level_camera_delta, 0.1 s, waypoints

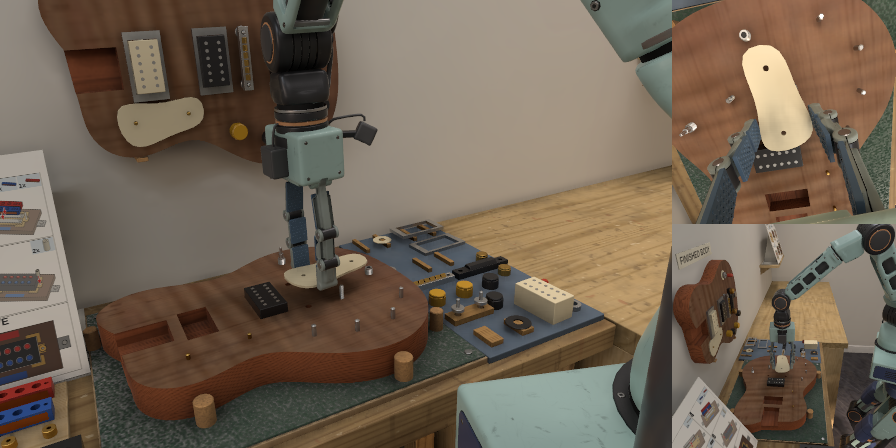R -46 304 650, 0 100 0, 52 0 -85, 60. Base. Camera 412, -2 36 93, 100 5 0

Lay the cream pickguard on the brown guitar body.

R462500463499500501494 B501500500
